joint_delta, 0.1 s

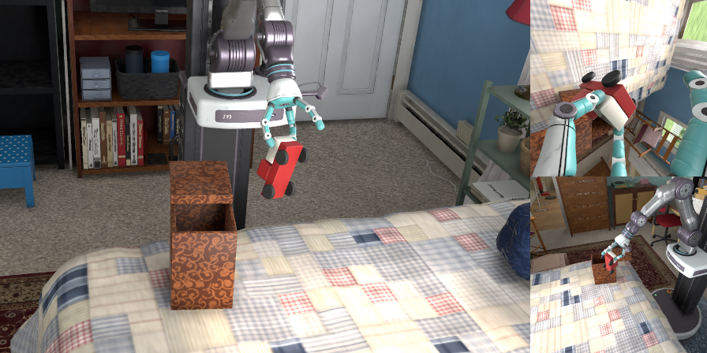R joints -2 20 108 12 30, 551 19 340, 63 2 -77, 69 -48 55, 87, tips 0 -27 124, 72 41 114, -35 20 126. Torso joints 575. Camera 1801 -420 951, -84 26 -47, 26 96 7

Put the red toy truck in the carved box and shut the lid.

R541480486494546485t500509498i500500500m513493498
